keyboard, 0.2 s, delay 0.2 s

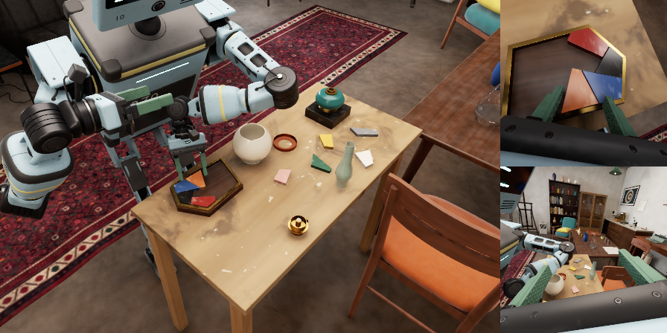R -194 465 684, 81 7 59, 57 -34 -75, 110. L -180 898 889, 15 86 -48, -96 0 -29, 65. Base. Camera 1725, 0 70 72, 100 0 0

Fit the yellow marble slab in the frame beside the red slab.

L> r4 z5
